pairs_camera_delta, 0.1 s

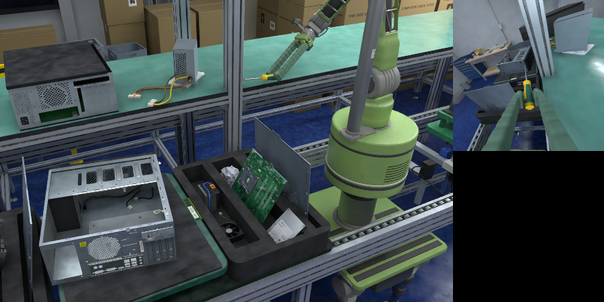R 205 -323 1749, -63 75 -18, -54 -26 80, 28. Camera 1846, 0 -85 -53

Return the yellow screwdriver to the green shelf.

position x=+34 y=-29 z=+31 rotation rx=+1.8 ry=-0.4 rz=+0.2 grip=-28
